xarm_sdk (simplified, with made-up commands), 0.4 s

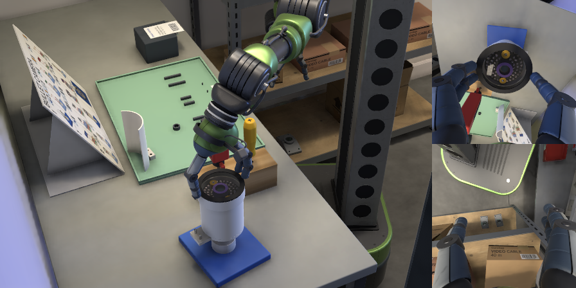R 116 -246 655, 6 15 -99, 91 40 12, 126, tips 0 -75 146, 12 74 147, -12 74 147. L 340 733 1067, -2 -1 -100, 83 56 -2, 91, tips 0 55 145, 12 -53 146, -12 -53 146. Base. Camera 298 1639 1902, 4 -77 -63, -100 -1 -4
right.set_servo_cartesian([115.5, -245.7, 655.4, 173.3, -6.7, 114.6])
right.set_gripper_position(850)
right.move_thumb(0.0, -74.9, 145.6)
right.move_index(11.5, 73.7, 146.7)
right.move_middle(-11.5, 73.7, 146.7)
left.set_servo_cartesian([340.2, 733.2, 1066.6, -178.6, -0.3, 123.8])
left.set_gripper_position(612)
left.move_thumb(0.0, 54.7, 145.0)
left.move_index(11.5, -53.5, 146.1)
left.move_middle(-11.5, -53.0, 146.4)
base.move(0.0, 0.0, 0.0)

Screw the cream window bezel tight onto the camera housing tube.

right.set_servo_cartesian([115.5, -245.1, 655.7, 173.3, -6.7, 114.7])
right.move_index(11.5, 73.6, 146.8)
right.move_middle(-11.5, 73.6, 146.8)
left.set_servo_cartesian([340.0, 734.1, 1065.1, -179.3, 0.0, 59.1])
left.set_gripper_position(519)
left.move_thumb(0.0, 52.8, 145.2)
left.move_index(11.5, -51.1, 146.7)
left.move_middle(-11.5, -51.2, 146.8)
base.move(0.1, 0.1, 0.0)
